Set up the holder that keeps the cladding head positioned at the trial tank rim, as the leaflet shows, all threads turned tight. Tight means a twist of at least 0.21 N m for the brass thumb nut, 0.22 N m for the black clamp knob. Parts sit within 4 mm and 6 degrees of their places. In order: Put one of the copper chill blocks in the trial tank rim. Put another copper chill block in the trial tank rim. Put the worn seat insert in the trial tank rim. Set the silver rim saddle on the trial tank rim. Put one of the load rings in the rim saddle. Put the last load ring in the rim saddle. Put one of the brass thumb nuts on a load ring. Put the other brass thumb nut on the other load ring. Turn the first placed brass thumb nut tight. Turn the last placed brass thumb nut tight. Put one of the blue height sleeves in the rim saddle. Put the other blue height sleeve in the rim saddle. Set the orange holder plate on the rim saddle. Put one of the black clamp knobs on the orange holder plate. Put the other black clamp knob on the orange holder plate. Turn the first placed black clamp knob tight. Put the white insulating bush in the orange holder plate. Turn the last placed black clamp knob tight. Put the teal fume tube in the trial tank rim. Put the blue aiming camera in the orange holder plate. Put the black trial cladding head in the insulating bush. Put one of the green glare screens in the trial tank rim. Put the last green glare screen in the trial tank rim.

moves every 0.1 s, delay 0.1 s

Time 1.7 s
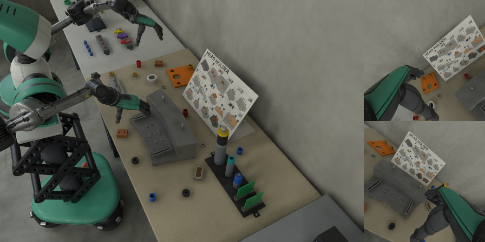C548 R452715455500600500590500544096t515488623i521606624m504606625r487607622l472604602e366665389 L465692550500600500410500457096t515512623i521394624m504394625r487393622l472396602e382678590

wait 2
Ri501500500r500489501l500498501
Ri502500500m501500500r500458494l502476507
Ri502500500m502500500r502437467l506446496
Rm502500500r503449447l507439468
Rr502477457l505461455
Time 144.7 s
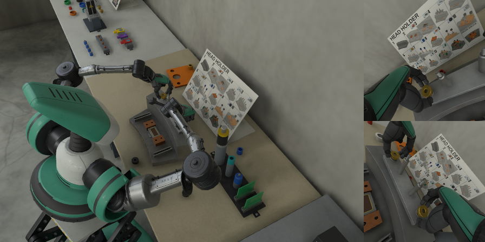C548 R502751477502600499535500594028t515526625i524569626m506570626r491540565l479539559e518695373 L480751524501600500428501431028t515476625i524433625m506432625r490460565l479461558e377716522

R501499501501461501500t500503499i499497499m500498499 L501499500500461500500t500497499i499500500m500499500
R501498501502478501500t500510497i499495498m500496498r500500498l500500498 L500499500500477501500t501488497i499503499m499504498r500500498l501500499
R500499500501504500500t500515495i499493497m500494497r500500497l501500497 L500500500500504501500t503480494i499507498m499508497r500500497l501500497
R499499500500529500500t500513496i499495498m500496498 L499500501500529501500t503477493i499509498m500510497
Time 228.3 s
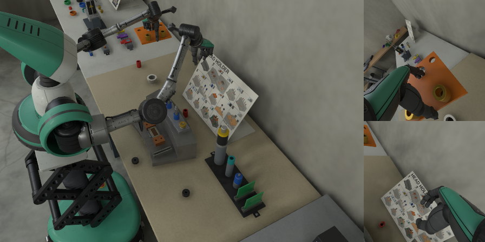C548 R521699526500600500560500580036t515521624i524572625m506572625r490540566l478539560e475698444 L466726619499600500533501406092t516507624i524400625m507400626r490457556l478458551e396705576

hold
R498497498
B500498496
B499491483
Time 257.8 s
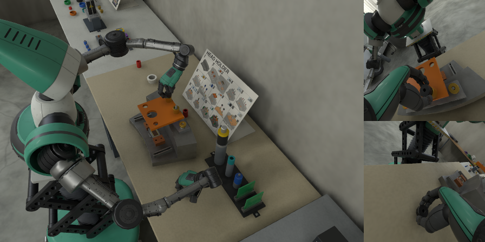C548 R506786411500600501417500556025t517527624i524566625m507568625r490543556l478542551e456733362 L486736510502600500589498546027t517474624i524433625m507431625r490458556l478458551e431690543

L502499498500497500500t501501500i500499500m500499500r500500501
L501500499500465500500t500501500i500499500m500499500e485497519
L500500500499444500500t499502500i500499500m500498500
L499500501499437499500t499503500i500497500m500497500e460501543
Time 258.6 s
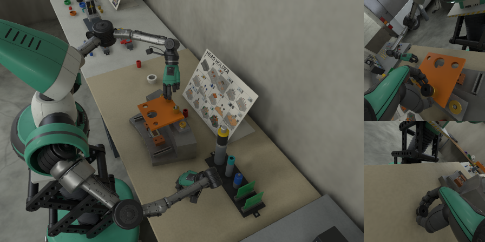C548 R506786411500600501417499556025t517527624i524566625m507568625r490543556l478542551e456733361 L487736510501600502487498599038t516479624i524426626m507427626r491461561l478461555e409687564

Re500500500 L499499499498442499500r500500503l500500502e459484516
L499499498498448499500r500500502l500500502
L499498498499452499500r500500502
L499499498499454499500l500500502e487482500
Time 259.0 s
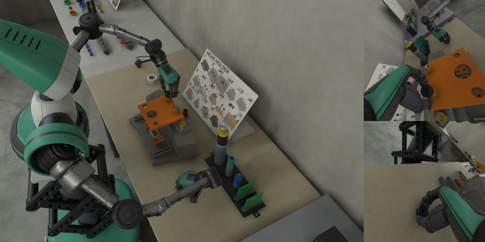C548 R506786411500600501417499556025t517527624i524566625m507568625r490543556l478542551e456733361 L486736510500600501423499564038t516479624i524427626m507427626r491460564l478461558e396681569

L500499499500455499500r500500502
L500500499500454499500l500500502e506494496
L500500499500449500500e518505495
L500500500500443500500t499498500i500502500m500502500
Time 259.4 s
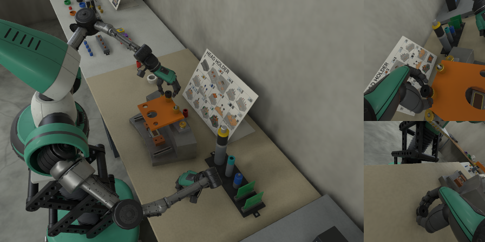C548 R505786411500600501417499556025t517527624i524566625m507568625r490543556l478542551e456733361 L486736509500600500400500504038t516479624i524427626m507427626r491460566l478461560e398679567

L501499500500438500500t499495500i500506500m500506500
L501500499501438500500e547483468
L501499499501453500500t500495500i500505500m500505500
Rt501533487i497484495 L500499500501474500500i500502500m500503499
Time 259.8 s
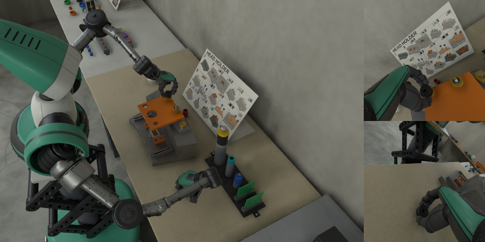C548 R506786411500600501417499556025t517527624i524566625m507568625r490543556l478542551e456733361 L487736509501600500427501432029t514476625i524432626m507430626r491460566l478461560e412674558

L499500500501490500500t502487496i499506498m499508496r500499498l501500498
Lt503478493i499510497m499513495r500500497
L499500500t502484496i499507498m499509497l501500497
Lt502486496r500500497l501500497
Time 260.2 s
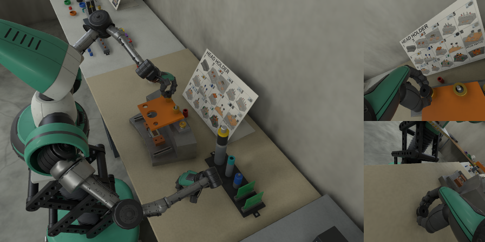C548 R506786411500600501417500556025t515527624i524566625m507568625r490543556l478542551e456733361 L486736509501600500433501426026t515474624i524434625m506431625r491460564l479461558e415674556

Lr500500497
L499499501500509501500i499506498l500500498
L499500501500531501500r499500497l500500498e476505518
L499500501500552500500
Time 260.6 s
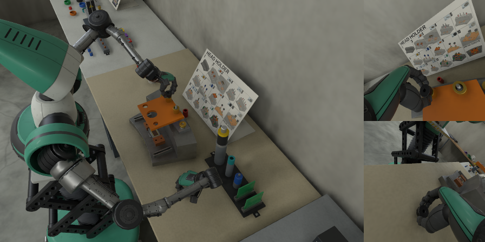C548 R506786411500600501417499556025t515527624i524566625m507568625r490543556l478542551e456733361 L486736509500600501421500438026t516474624i524434625m506432625r491460561l479461555e411674559

L499499501500560500500t500484496i499507498r500500497l500499498
L499499502501559500500t499483495i499508498m500509497r500499498l500499498e462518523
L500500501500554499500
L500500501500550499500
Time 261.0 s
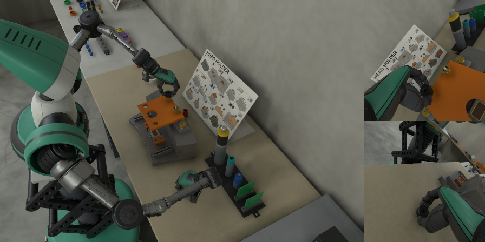C548 R506786411500600501417500556025t515527624i524566625m507568625r490543556l478542551e456733361 L486736509500600502401500513026t517474624i524434625m506432625r490460558l479460552e397681568

L500499502500548499500t498483495r500499499l500499499
L501499502500548500500
Rt504533487 L501499502500548500500e512521499
L502500502500552500500t497484496r499499499l500499499e523530495
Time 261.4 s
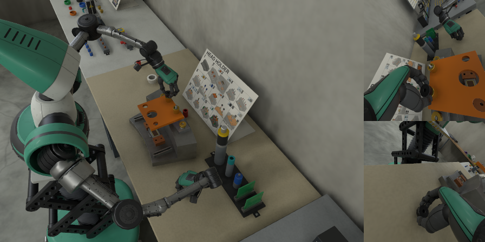C548 R505786411500600501417500556025t515527624i524566625m507568625r490543556l478542551e456733361 L486736510501600502430499571026t517474624i524434625m506432625r490459557l478459552e397687569

L502500502500559501500
L502500502500563501500
L502500501500565501500
L502500501500565500500t496486496i498507498m501508497r500499499e552501465
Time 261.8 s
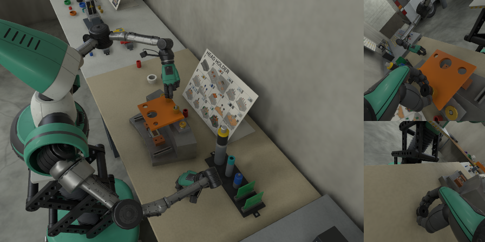C548 R505786411500600501417500556025t516527624i524566625m507568625r490543556l478542551e456733361 L486736510502600502506498600026t516473624i524433625m506432625r490458556l478458551e413695562

L502500500500565501500
L502500500501565501500e545492456
L502500499501564501500t497489497i499506499m500508498e538484456
L502499499501549501500t499495499i500503500m500504499e524480466
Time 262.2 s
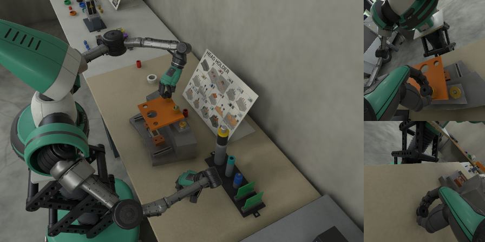C548 R506786411500600501417500556025t516527624i524566625m507568625r490543556l478542551e456733361 L486736510502600500581498558026t515473624i524433625m507431625r490457556l478458551e429692546

L501499499501527500500t501500500i500499500m499500500
L501500499501494500500t501501500m500499500e498493501
L500500500500462500500t500502500i500498500m500498500
L500500501500442500500t500502500i500498500m500497500e470499536
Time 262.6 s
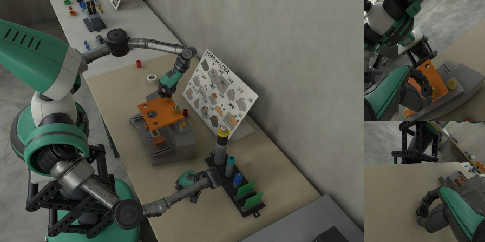C548 R506786411500600501417499556025t516527624i524566625m507568625r490543556l478542551e456733361 L487736510502600501582498558031t515475624i524430625m506430626r490457556l478458551e430689545

L499499501499436500500t500503500i500498500m500497500
L499499500499436499500i499498500m500498500e454498541
L499498500498435499500
L499498499498436499500t500502500r500501504l500502503e450492531
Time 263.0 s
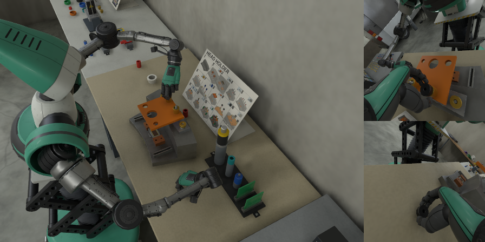C548 R506786411500600501417499556025t516527624i524566625m507568625r490543556l478542551e456733361 L487736510501600502507497600036t515478624i524428625m506427626r490457556l478458551e413688561

L499499499498437499500l500501503
Re500500500 L499499499499442499500r500502507l501502506e460484516
L500499499499448498500i500499500l501500503
L500498499499453498500r500500504l500500503e478481504
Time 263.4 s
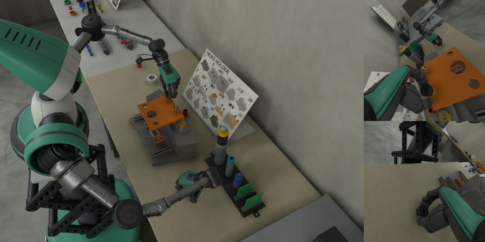C548 R506786411500600501417500556025t516527624i524566625m507568625r490543556l478542551e456733361 L486736510500600502433499574037t515479624i523427625m506426626r490460562l478460556e398683568

L499499498499454499500r500500502l500500502
L499499499499455499500r500500502
L500500499500454500500r500500502e507497497
L501500499500448500500r500500502l501500501e519505495
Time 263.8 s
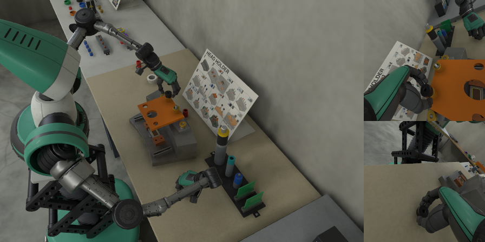C548 R506786411500600501417500556025t516527624i524566625m507568625r490543556l478542551e456733361 L486736510500600501402500520038t515479624i523427625m506426626r490460565l478460558e395678568

L501500499500442500500t500498500i500502500m500503499l501501502
L501499499500438499500t500496500i500505500m500506499
L501498499501439499500t500496500e545482469
L500499499501455500500t500496500i500505500m500505500
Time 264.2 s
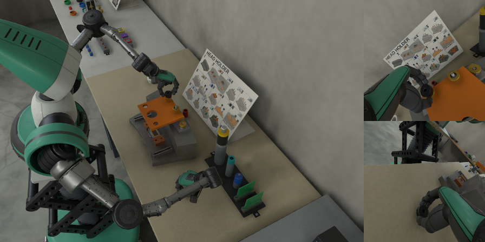C548 R506786411500600501417500556025t516527624i524566625m507568625r490543556l478542551e456733361 L486736510501600499418500442031t515476624i523431625m506431625r490460566l479461560e409675560

L500499500t500501500i500501500m500499500
L499500501501514501500t501490498i500504499m500505498r500500498l500500499
L499500501501543501500t502479494i499509497m499511496r500500497l500500497e469510523
L499500501501558500500t502473491i499513496m499513495l501500497
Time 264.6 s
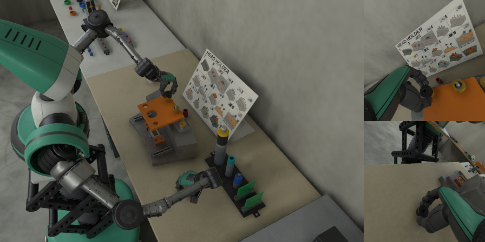C548 R506786411500600501417499556025t516527624i524566625m507568625r490543556l478542551e456733361 L486736509500600500414500448027t516474624i523433625m506432625r490460565l479461559e408676561

L499500501501560500500t501476492r500500497e461517524
L499500502501556500500t500476492m500512496r500500497l501499497
L500499502501552499500t499478493
L500499502500549499500t498479494i498510498m500511497r500500497l500500498
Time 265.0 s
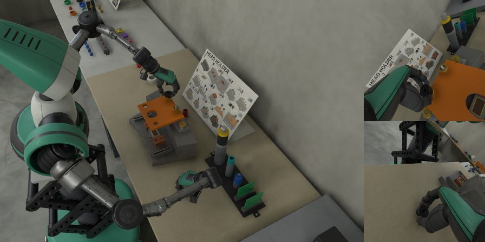C548 R506786411500600501417499556025t516527624i524566625m507568625r490543556l478542551e456733361 L486736509500600502403500523025t517473624i524434625m506432625r490460561l479460555e396682569

L501500502500548499500t498481495m500510497r500500497l500500498
L501500502500548500500t498482495i498509498l500500498
L502500502500550500500t497486496i498507498m500507497r500499497l500499498e518524497
L502500503500555500500t496488497i499506498m500506498l500499498
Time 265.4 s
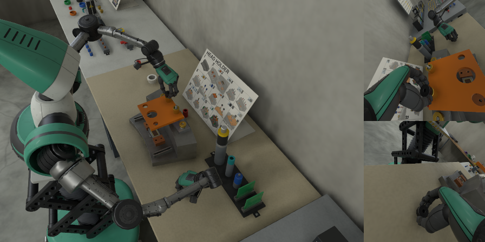C548 R505786411500600501417500556025t516527624i524566625m507568625r490543556l478542551e456733361 L486736509501600502437499578026t517474624i524434625m506433625r490460558l479460553e398688569

L502500503500560500500t496490497i499505498m500505498
L502500502500563500500r500499499l500499499
L503500501500565500500t496489497i498507498m500507498e551504468
L503500500500565501500t496486496i498509498m500509497r499499499e551496461
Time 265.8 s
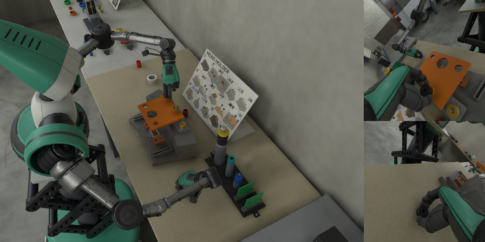C548 R505786411500600501417500556025t516527624i524566625m507568625r490543556l478542551e456733361 L486736510502600501517499599026t517473624i524433625m506432625r490458557l478459551e415694561

L503500500501565501500t497483495i498510498m500510497r499499499
L502500499501565500500e542493456
L502500499501559500500t498489497i499507498m500507498r500499500e533486460
L502499499501540500500t500498500i500501500m500502500r501500500
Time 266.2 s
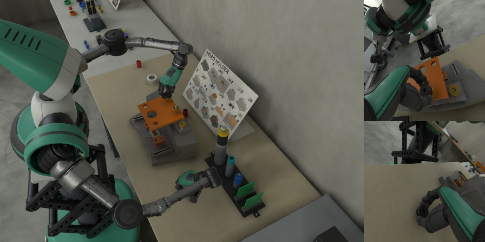C548 R506786411500600501417500556025t516527624i524566625m507568625r490543556l478542551e456733361 L486736510502600500586498551026t516473624i524433625m506432625r490458556l478458551e430690545

Rt504533487i498485496m498482492 L502499498501512501500t500501500i500499500m500499500r500501500e507491488
L501500499500477500500t500502500i500499500m500498500
L500500500500451499500t499502500i500498500m500498500e475500531
L499500501499438499500t499502500i500498500m500498500
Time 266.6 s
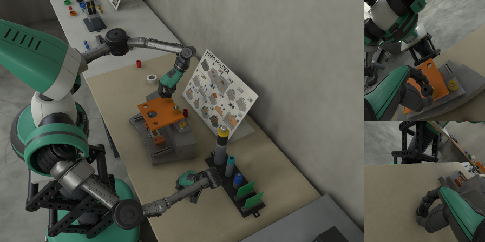C548 R506786411500600501417499556025t517527624i524566625m505567625r490543556l478542551e456733361 L487736510502600501575497566031t517475624i524430626m506429625r490459556l478458551e428689547

Rt502532487i498485495m500484493 L499499501498436500500t499503500i499498500m500498500e456499542
L500499500498436499500t500502500
L500498499498436499500t499502500i500499500r500500502l500501503e448495535
L499499499498437499500
